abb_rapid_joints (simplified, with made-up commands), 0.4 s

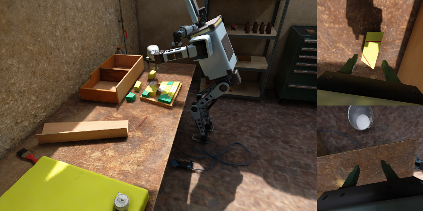R joints 114 56 -96 117 -96 82 139, 450 -262 131, 0 0 -100, -98 -21 0, 61. L joints 103 21 -85 77 76 -86 148, 576 110 84, 1 0 -100, 100 4 1, 69. Torso joints 390. Base. Camera -366 1921 1007, 36 -74 -56, -91 -42 -3
T_ROB_R: MoveAbsJ [114.2,56.4,-96.3,116.6,-96.4,82.4,138.5], v10, fine, tool0;
T_ROB_R: g_MoveTo 61.4;
T_ROB_L: MoveAbsJ [102.9,21.3,-85.0,76.9,76.1,-86.1,147.8], v10, fine, tool0;
T_ROB_L: g_MoveTo 69.4;
Set_torso [389.8];
Set_base [0.0,0.0,0.0];

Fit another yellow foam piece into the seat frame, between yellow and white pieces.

T_ROB_L: MoveAbsJ [100.4,23.3,-85.4,76.6,74.4,-83.7,145.9], v100, fine, tool0;
Set_base [0.2,0.1,0.0];
